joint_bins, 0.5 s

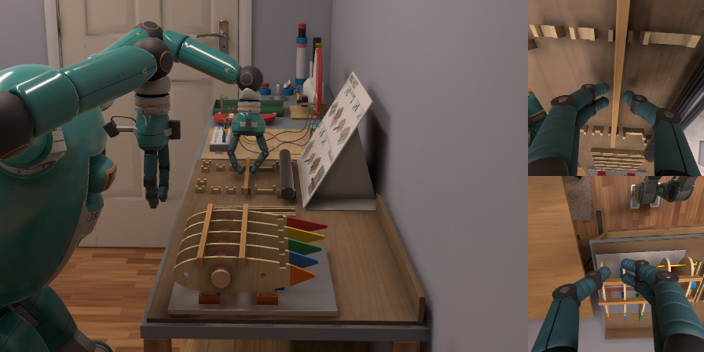R joints 131 111 -74 137 121 -98 -32, 315 -307 201, 0 0 -100, 0 100 0, 15, tips 0 -17 146, 12 15 147, -12 15 146. L joints 127 102 -115 101 -64 68 15, 457 415 40, -2 -21 -98, 100 0 -2, 19, tips 0 18 146, 12 -17 146, -12 -18 147. Torso joints 377. Base. Camera 504 -1585 628, 0 96 -29, 100 0 1

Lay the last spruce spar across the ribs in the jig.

128 128 128 128 128 128 128 30 128 128 128 128 128 128 128 128 128 128 128 128 128 128 128 128 0 128 119 128 128 134 128 128 136 128 128 128 128 128
